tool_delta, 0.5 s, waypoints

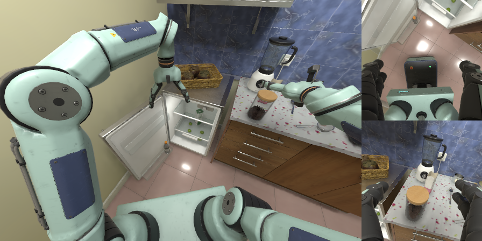R 465 279 477, 30 31 90, 95 -12 -28, 140, tips 0 -82 177, 15 80 178, -15 80 178. L -56 373 479, 0 100 0, 99 0 16, 152, tips 0 92 177, 15 -91 178, -15 -91 178. Camera 1434, 0 73 68, 100 0 0

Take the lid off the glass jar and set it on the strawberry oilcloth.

R410489534500500500501t500502500i500500500m500500500 L500500595
